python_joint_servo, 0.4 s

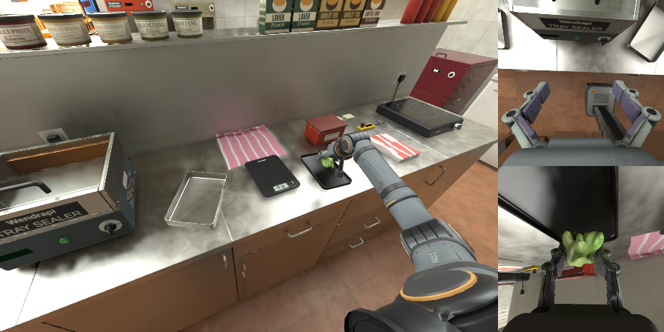R joints 18 52 76 41 -62 23, 599 -590 926, 57 -24 -78, 50 86 10, 48. L joints 22 111 126 109 -78 -142, 421 334 1181, 35 -2 -94, 6 -100 5, 106. Torso joints 715. Camera 131 -33 1457, 69 -29 -67, -38 -92 0
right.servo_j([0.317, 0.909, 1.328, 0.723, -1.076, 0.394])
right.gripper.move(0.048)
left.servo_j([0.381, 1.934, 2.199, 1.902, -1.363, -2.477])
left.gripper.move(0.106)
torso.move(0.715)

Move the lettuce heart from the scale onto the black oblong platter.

right.servo_j([0.314, 0.872, 1.277, 0.703, -1.029, 0.365])
right.gripper.move(0.046)
left.servo_j([0.381, 1.932, 2.199, 1.901, -1.365, -2.477])
